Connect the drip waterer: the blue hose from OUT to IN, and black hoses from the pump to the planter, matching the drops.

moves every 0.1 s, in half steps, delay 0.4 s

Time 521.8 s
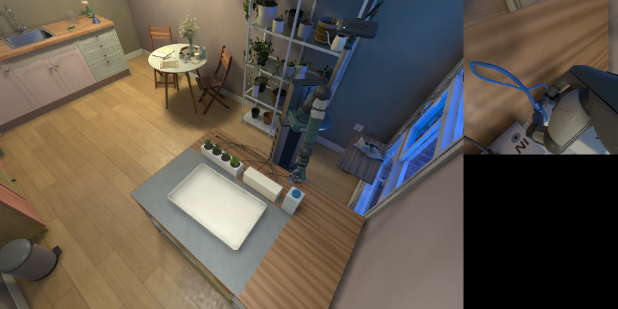C551 R608806442434574486567549444003t518534606i519558608m507546562e634676506

R488526493500502500500t501509496i502491495
Rt500508497i501492496
Rt500505498i501494497
Ri501494497
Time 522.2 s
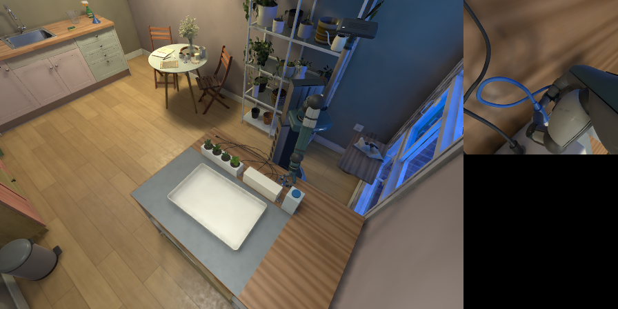C551 R597820442432573490565552444003t518534606i518558608m507546562e626686499

hold
hold
R497502497508500498500
R493504492515498495500
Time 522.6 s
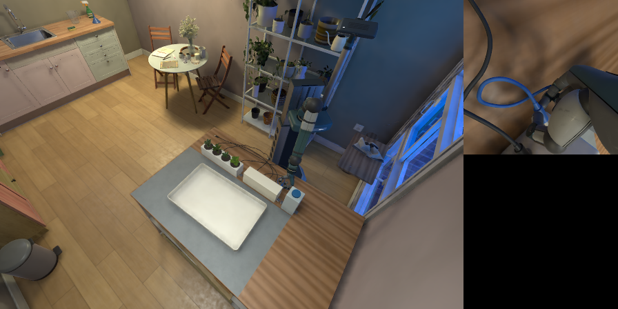C551 R595823441432573490564552444003t518534606i518558608m507546562e625689497

R489504484515498495500
R487504483511498497500
R487502483508498498500
R490500486
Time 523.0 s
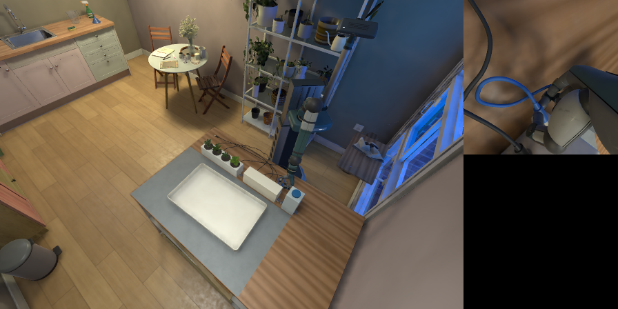C551 R595823441433574492565553445003t518534606i519558608m507546562e625690497

R493500490
R493500492
R494500493
R494500495
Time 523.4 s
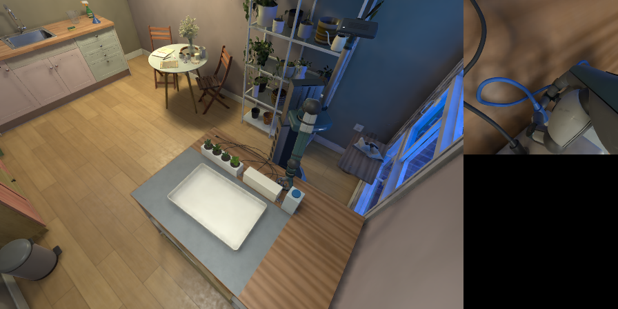C551 R593824438435576498567556451003t518534606i519558608m507546562e624693495

R497500497500500500500
hold
hold
Rt500506497i501493496
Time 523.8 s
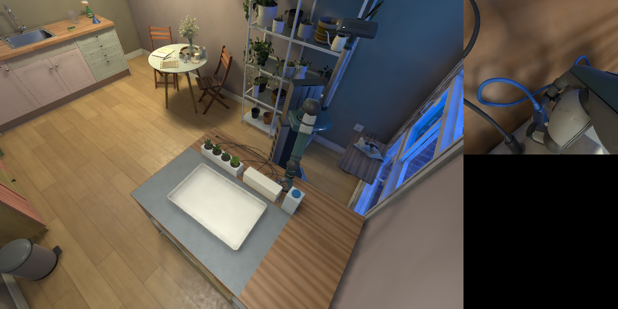C551 R592824436435576498567556451003t518534606i519558608m507546562e623694494

Rt500508497i501492496m500499500
Rt500508496
R498500501i502491495
hold
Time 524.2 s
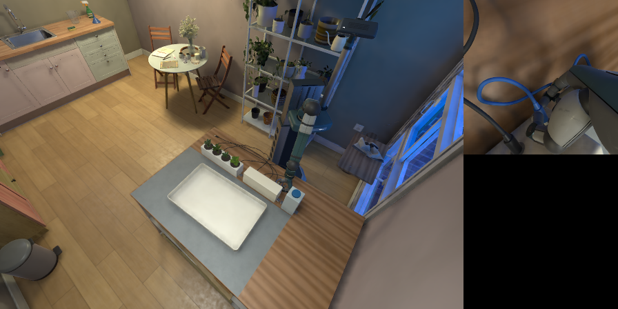C551 R591824435435576498567556451003t518534606i519558608m507546562e623694494

hold
hold
R498500499
R497500497
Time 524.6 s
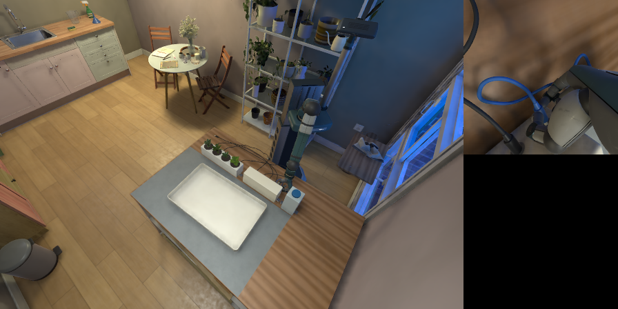C551 R591824435435576498567556451002t518534606i518558608m507545562e623694494

R494500493t500509496i501490495
R493500492t501511495i502489494
R493498492t501512494i502487493
R493498492500498500500t501514493i503486491
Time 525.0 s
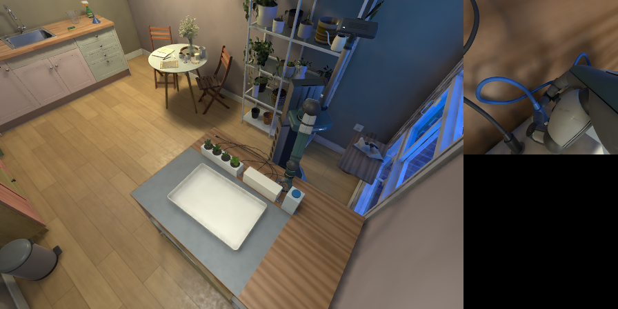C551 R591824435435576498567556451002t518534606i519558608m507545562e623694494

R493500492502498501500t501516492i502484490
R491500490502498501500t501517491i503483489
R490498488502498499500t501517490
R493496490502498499500
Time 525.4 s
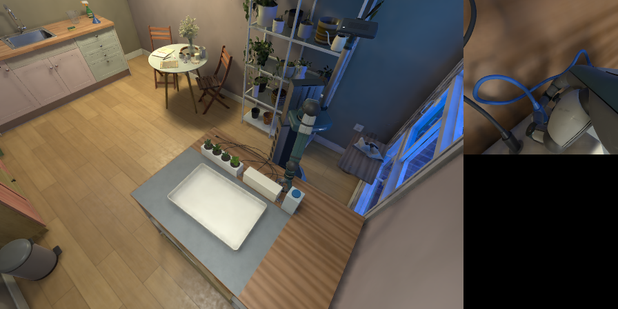C551 R590824434435576498567556451002t519534606i520558609m507545562e623695494

hold
R493496492
hold
hold
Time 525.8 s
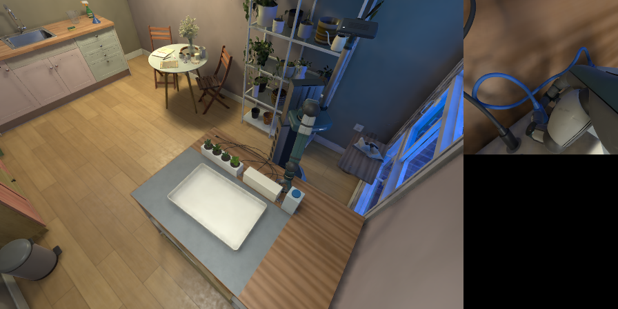C551 R589824433435576498568557454001t519535606i518558609m507545562e622696493

hold
R491496492500498500500
hold
R494496495498502501500
R498496499496504501500
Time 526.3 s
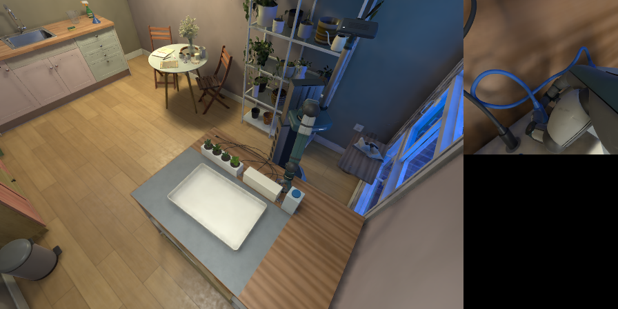C551 R589824433435576499568558455001t520535606i518558609m507545562e622696493

R501498502494504500500
R504498505494504500500
R504498505
R503498503500502500500
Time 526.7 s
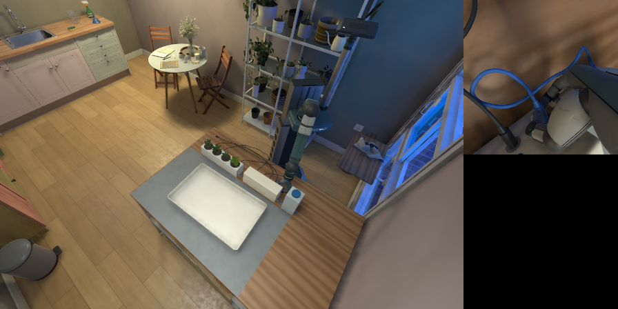C551 R589824433435576498568558455001t520535606i518558609m507545562e622696493

hold
hold
hold
hold
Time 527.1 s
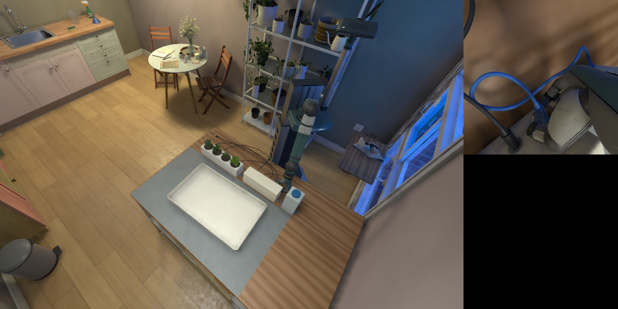C551 R589824434434575498567556451001t518535606i518558609m507545562e622695494

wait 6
R499498498500498500500i504482488
R499498496502498499500t501512494i503487491m500500502
R497498497502498499500t500502499i501499496m500499506
Rt499492500i499509498m500497508
R499498496t499490501i499512499m500498508
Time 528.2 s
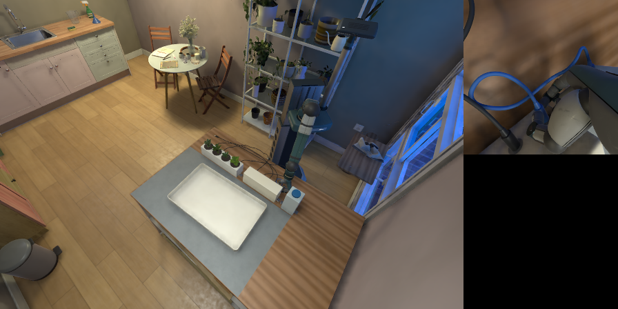C551 R590824434435576498567556451001t518535606i518558609m507545562e622695494

Rt498489501i498512500m499500506
R502494501i499506501m499501504
R507486502500498500500t500498500i500501500
R511478503
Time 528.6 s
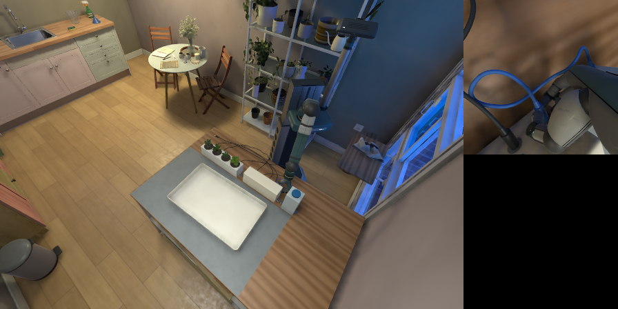C551 R589824434435576498567557453002t519534606i518560607m507543568e622696493

R512470505500498500500
R510460514i500499500
R505456524498502501500
R490454536496508501500
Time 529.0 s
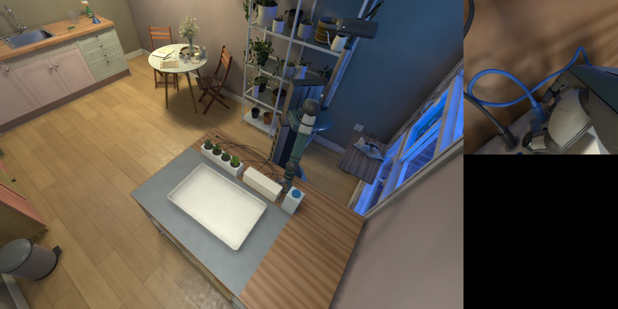C551 R590823433435576498567557453018t517524607i517571608m506543574e623695494

R475456547496514499500t499500500
R457462557494520500500
R446468562494526500500
R442470563492528500500
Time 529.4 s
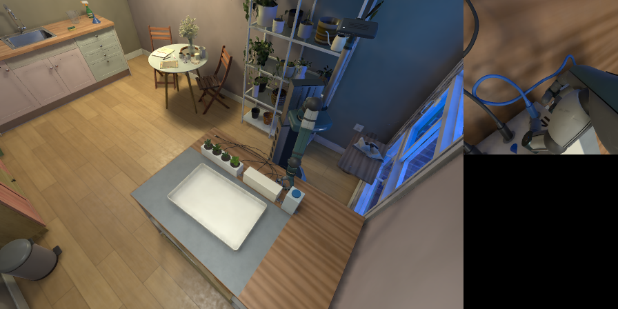C551 R592815436434575497567557453017t518524607i517570607m506543574e625688498

R445472560492526500500
R455478551494522500500
R465484538496516501500
R479492519498508501500
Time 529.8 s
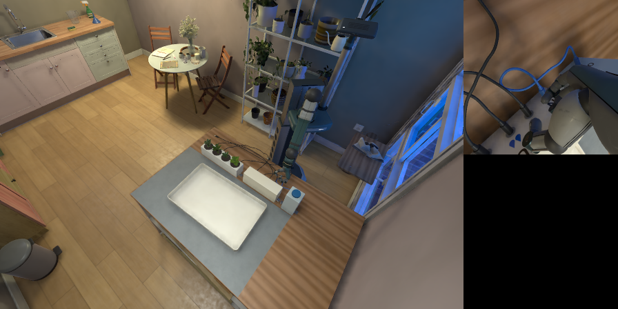C551 R584806448434575503560554441017t517524607i517569607m506543574e623679508

hold
R497500503
hold
hold
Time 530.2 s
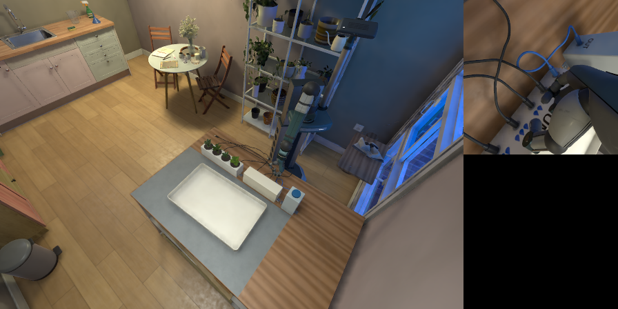C551 R575802458435576509549551430017t517524607i517569607m506543574e620674515

hold
R512510486500494500500t500502499i500498499
R526520469501488502500t501507498i501494498m500500498
R541530450502480501500t500503499i500498499m500501500
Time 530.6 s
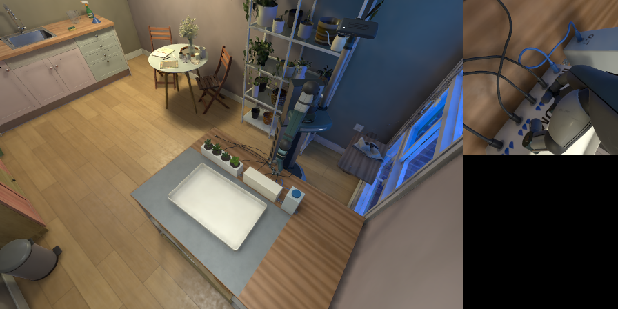C551 R574801459435576510549551429017t517524607i517569607m506543574e620674516

R551536434502476501500t501507498i501493498m500500498
R560542430502474501500t500499501i500499501m500500501
R560546430502474501500t501503499i501495499m500500499
R552546438502478501500t500496502i499503502m500500502
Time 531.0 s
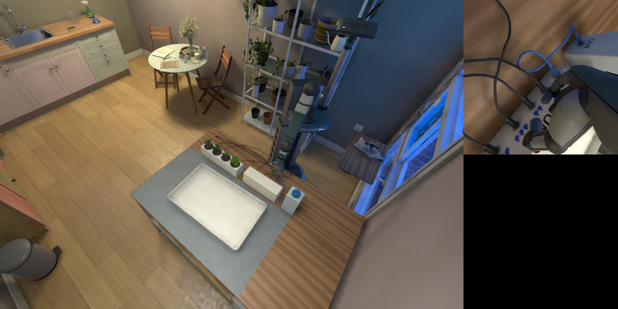C551 R577803456435575507551551431014t517526606i517568607m506543574e620676513

R539544451502482501500t500497501
R520540469
R504534484
R494526493
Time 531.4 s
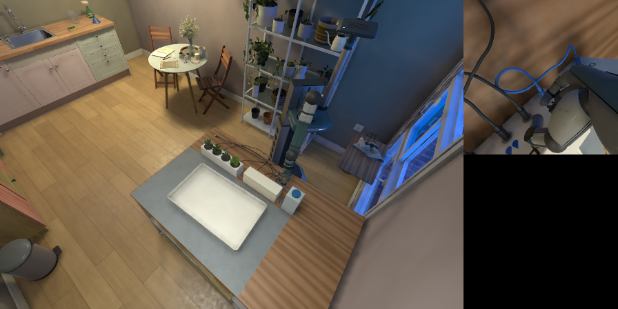C551 R588812442433574497562554443008t518530605i518564606m506543573e623683503

R491520497
R492516500498502501500
R492512500
hold
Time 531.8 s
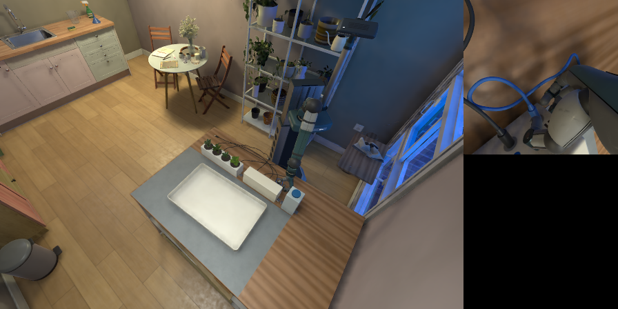C551 R592821435433574493566555449012t517527606i517566608m506543574e624691496

hold
R500500500
hold
hold
